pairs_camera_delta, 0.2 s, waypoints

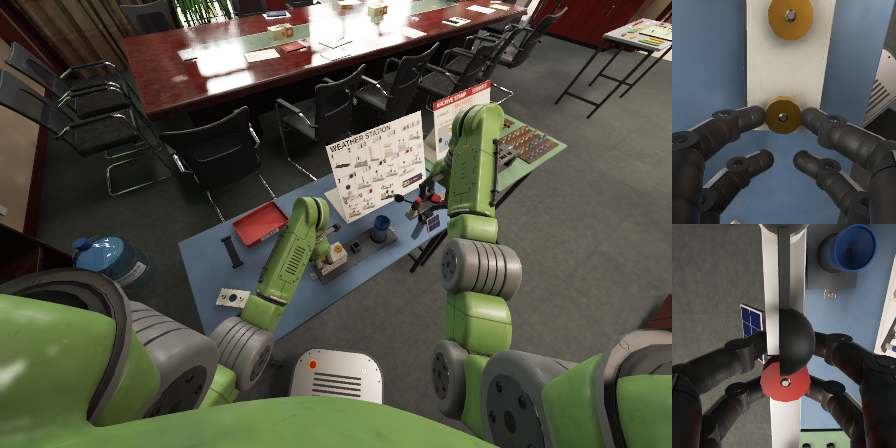R 299 -68 684, 0 56 83, -55 -69 47, 16, tips 19 -15 145, 18 17 145, -18 17 145, -18 -16 145. L -61 118 743, 0 56 83, 58 67 -46, 24, tips 18 19 147, 18 -21 147, -18 -15 146, -18 15 146. Base. Camera 800, 0 -56 -83

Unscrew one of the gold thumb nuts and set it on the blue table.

R: position x=+0 y=-1 z=-1 grip=-15 thumb thumb_x=+0 thumb_y=+37 thumb_z=-24 index index_x=+0 index_y=-54 index_z=-48 middle middle_x=+1 middle_y=-53 middle_z=-45 ring ring_x=+1 ring_y=+51 ring_z=-42 | L: position x=-1 y=+0 z=+0 rotation rx=-0.1 ry=-0.6 rz=-0.8 grip=-17 thumb thumb_x=+0 thumb_y=-15 thumb_z=-7 index index_x=+0 index_y=+26 index_z=-11 middle middle_x=+0 middle_y=+19 middle_z=-10 ring ring_x=+0 ring_y=-20 ring_z=-10 | base forward=+0 left=+0 turn_left=+0.0
